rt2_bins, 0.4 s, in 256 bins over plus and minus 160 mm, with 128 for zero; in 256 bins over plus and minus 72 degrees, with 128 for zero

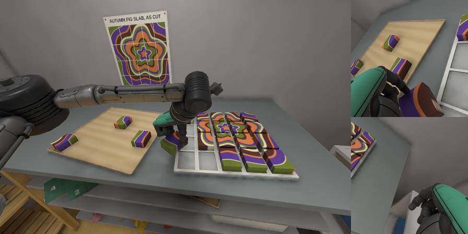R 451 -380 225, 0 0 -100, 100 0 0, 40, tips 15 9 124, 15 84 125, 6 44 74, -9 40 66, -21 39 60. L 484 150 102, 0 0 -100, -49 -87 0, 34, tips 15 -13 124, 14 -79 125, 7 -45 63, -10 -43 56, -22 -42 51. Base. Head 18 21. Camera 179 29 392, 80 29 -53, 30 -95 -6

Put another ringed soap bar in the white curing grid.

0 128 128 128 128 128 128 150 128 128 128 128 128 128 128 128 128 128 128 128 128 128 128 134 64 122 129 128 179 205 128 128 128 128 128 128 128 128 128 128 128 128 128 128 128 128 128 128 128 128
